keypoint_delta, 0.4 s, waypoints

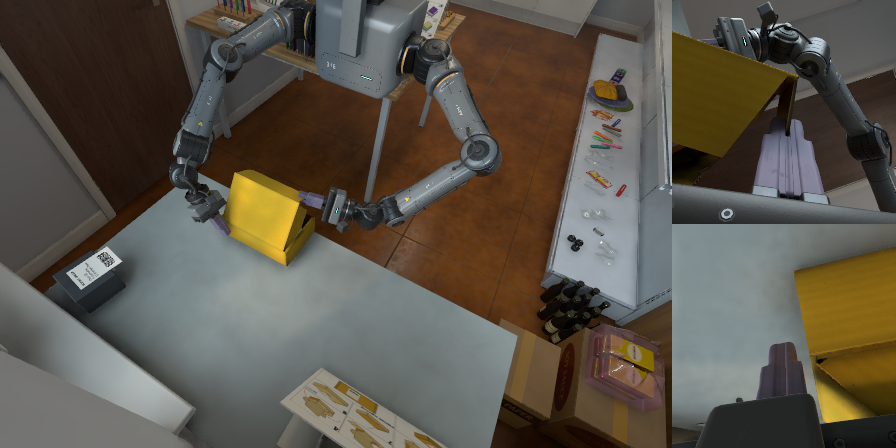R -287 874 636, 42 87 -27, 53 0 85, 0. L -53 758 684, -97 -18 16, 23 -88 41, 2. Base. Camera 1705, 5 79 61, 100 -6 0

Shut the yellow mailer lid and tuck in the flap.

R501501499500500502500499502 L506458509491519482500564499 B500500500
